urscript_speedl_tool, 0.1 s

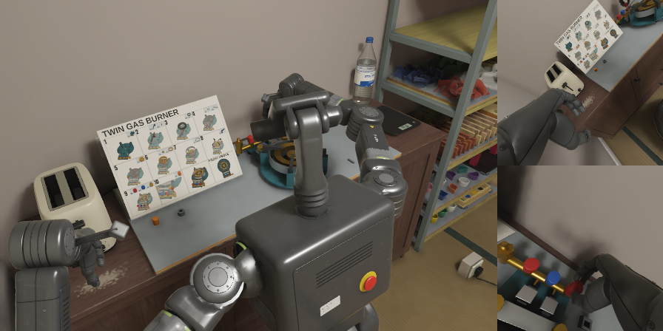R 55 741 1304, 0 100 0, -53 0 85, 20, tips 16 28 124, 24 63 125, 6 63 125, -10 43 56, -22 42 51. L -335 589 478, 0 100 0, 29 0 -96, 34, tips 15 -23 124, 23 -71 126, 6 -71 126, -10 -40 66, -22 -39 60. Base. Camera 847, -3 59 81, 100 5 0

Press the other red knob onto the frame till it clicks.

speedl(in_tool([0.008, -0.003, 0.050, 0.00, 0.00, 0.00]), a=5) # right
rq_move(241) # right
set_thumb([0.000, 0.000, 0.000]) # right
set_index([0.000, 0.000, 0.000]) # right
set_middle([0.000, 0.000, 0.000]) # right
set_ring([0.000, 0.000, 0.000]) # right
set_little([0.000, 0.000, 0.000]) # right
speedl(in_tool([0.000, 0.000, 0.000, 0.00, 0.00, 0.00]), a=5) # left
rq_move(166) # left
set_thumb([0.000, 0.000, 0.000]) # left
set_index([0.000, 0.000, 0.000]) # left
set_middle([0.000, 0.000, 0.000]) # left
set_ring([0.000, 0.000, 0.000]) # left
set_little([0.000, 0.000, 0.000]) # left
set_base([0.000, 0.000, 0.00])
